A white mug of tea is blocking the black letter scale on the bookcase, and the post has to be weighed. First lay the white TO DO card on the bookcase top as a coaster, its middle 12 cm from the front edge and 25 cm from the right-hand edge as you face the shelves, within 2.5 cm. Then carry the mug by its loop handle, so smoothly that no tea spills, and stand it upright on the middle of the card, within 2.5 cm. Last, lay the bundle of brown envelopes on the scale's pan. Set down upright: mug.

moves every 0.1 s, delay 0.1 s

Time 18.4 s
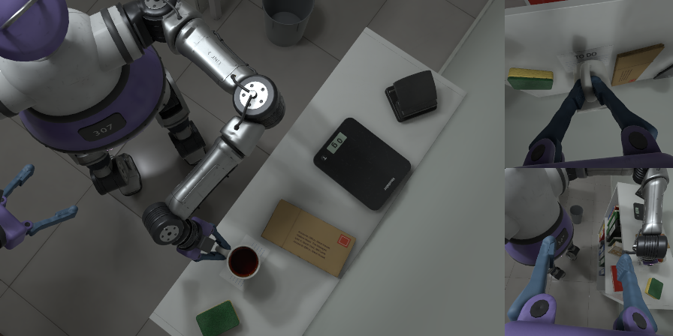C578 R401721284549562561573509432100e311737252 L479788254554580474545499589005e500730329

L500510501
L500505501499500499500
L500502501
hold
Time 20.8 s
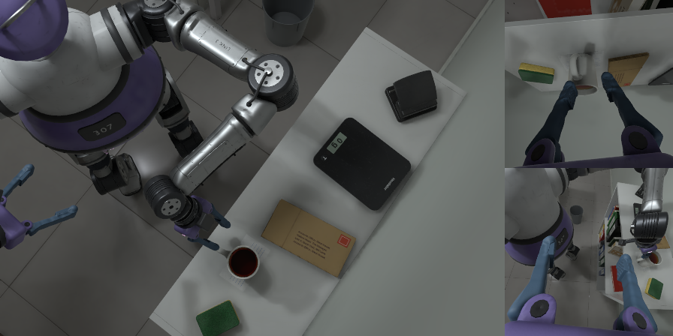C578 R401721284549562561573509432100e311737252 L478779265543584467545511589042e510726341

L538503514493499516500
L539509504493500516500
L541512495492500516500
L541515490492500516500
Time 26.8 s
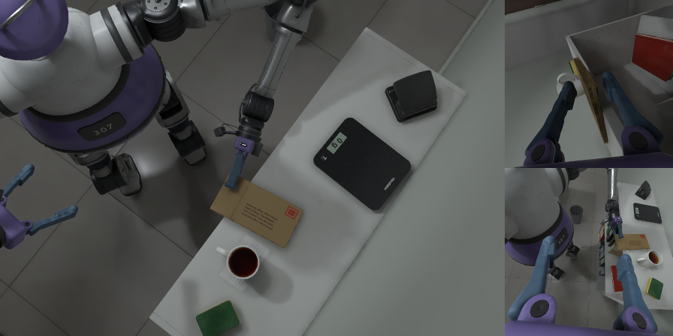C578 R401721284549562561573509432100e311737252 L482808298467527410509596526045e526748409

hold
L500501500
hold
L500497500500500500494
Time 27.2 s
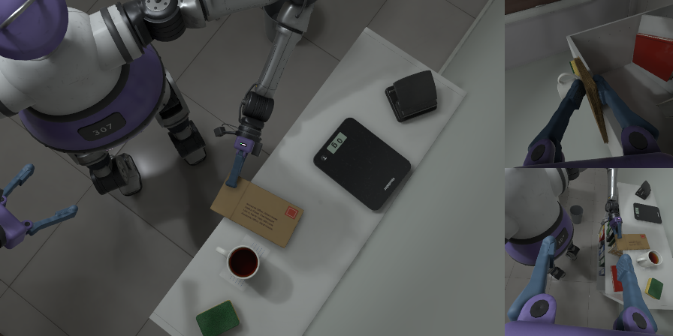C578 R401721284549562561573509432100e311737252 L482808298467527409509596525014e526748409

L500492500499500500500
L500484500497500501500
L500477500495500502500e496502514
L500475499495500502500e494503515
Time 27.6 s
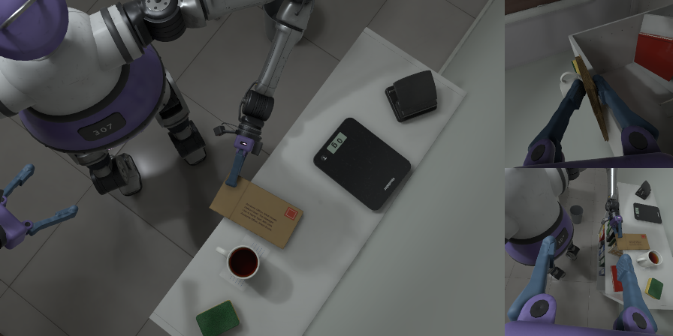C578 R401721284549562561573509432100e312737252 L482804298467525409508597524014e525748412

L500477499495500501500e496502512
L500483500496500501500e497501508
L500489500497500501500
hold
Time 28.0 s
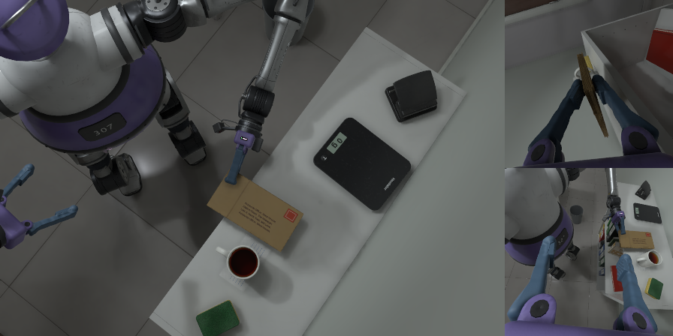C578 R401721284549562561573509432100e312738252 L482795298466518408506598517013e523749418

hold
L500500500
hold
hold
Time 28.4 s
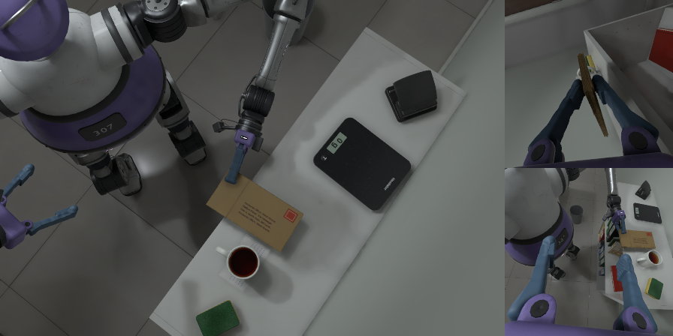C578 R401721284549562561573509432100e312738252 L482794298466517407506598516013e523749418

L503500500500498499500
L507499499500496499500
L513499498499492500500
L519499497499489500500
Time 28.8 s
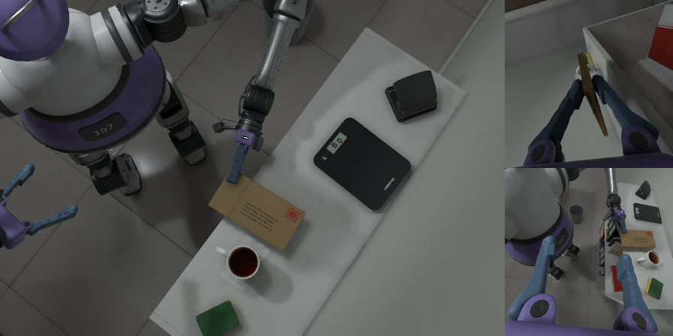C578 R401721284549562561573509432100e312738252 L484794298471518406505598517013e523749418

L525499497500486500500
L529499497500483500500
L530499497500482500500
L530499497500482500500
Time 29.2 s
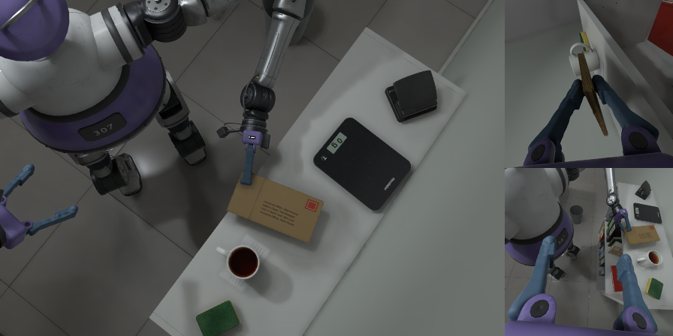C578 R401721284549562561573509432100e312738252 L494793297489517402502599517013e523749419

L530500497500482499500
L530500497500482499500
L530499497500482500500
L530499498500482500500
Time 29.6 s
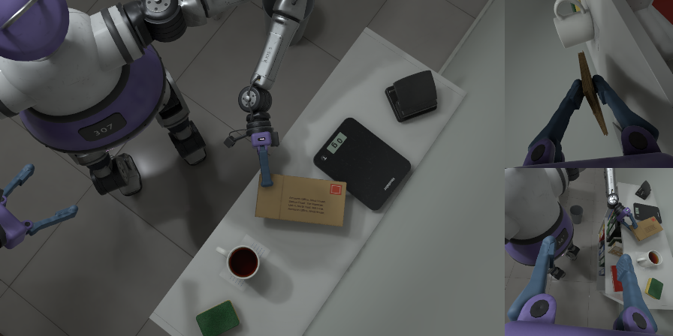C578 R401721284549562561573509432100e312738252 L507793295516517403497599517013e524749417

L530499498500482500500
L530499498500482500500
L530499498500482499500
L530498498500482499500
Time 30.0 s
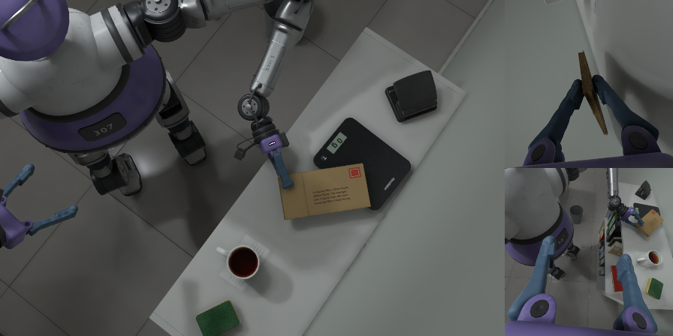C578 R401721284549562561573509432100e312738252 L521793295542518411492598516013e526748410

L529498498500482500500
L529499498500482500500
L529499498500482499500
L529499499500482499500
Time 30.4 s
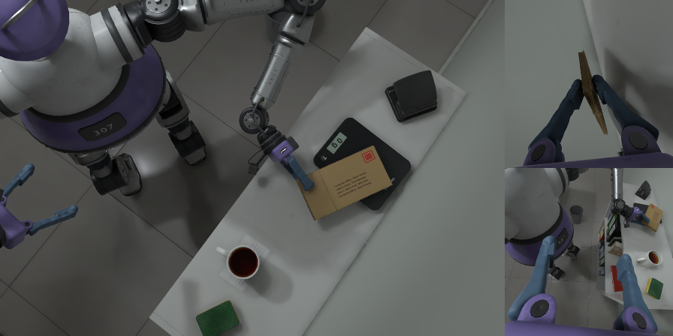C578 R401721284549562561573509432100e312738252 L535792294567518428488598513013e528747398

L529499499500482500500
L528500499500483500500
L524506499501485501500
L519514500502488503500
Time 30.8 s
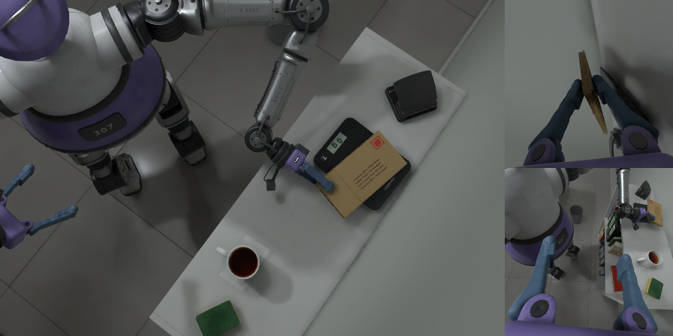C578 R401721284549562561573509432100e312738252 L547792293582518445485598510013e529747390

L511520500502493504500
L504521500503497505500
L501518500503499504500
L500513500501500504500
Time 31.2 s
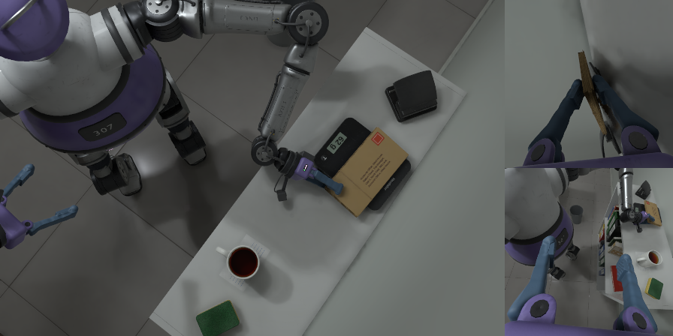C578 R401721284549562561573509432100e312738252 L552801293587524457479597512013e528750383

L500508500
L500504500
L500503500501501502500
L500502500
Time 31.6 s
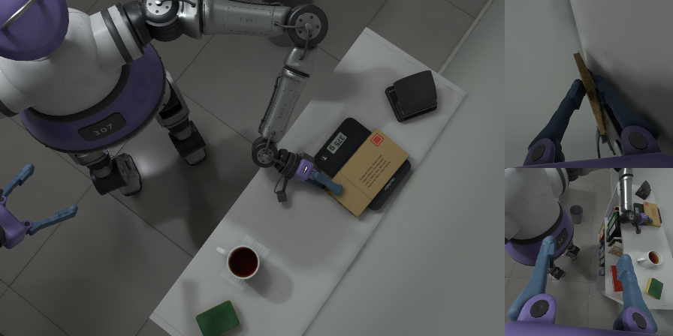C578 R401721284549562561573509432100e312738252 L552803293586526457477597511014e528750383

hold
L500502500501500501510
hold
hold
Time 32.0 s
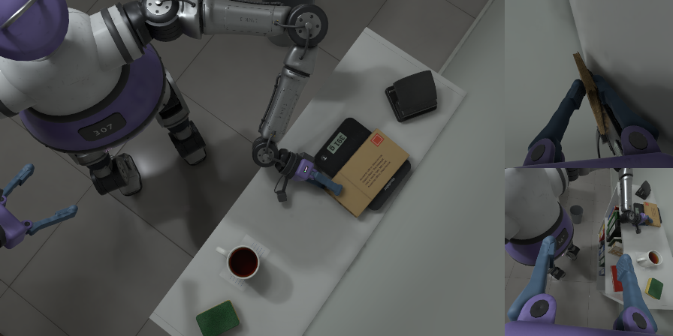C578 R401721284549562561573509432100e312738252 L552803293586526457477597512014e528750383

hold
L499501499
L496501496
L492501491
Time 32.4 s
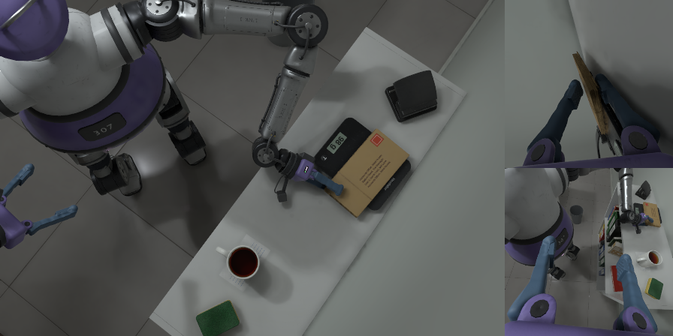C578 R401721284549562561573509432100e312738252 L552803293586527457476596512023e528750382

L487501484
L483499480500500501505
L482489479
L483476481501501502540
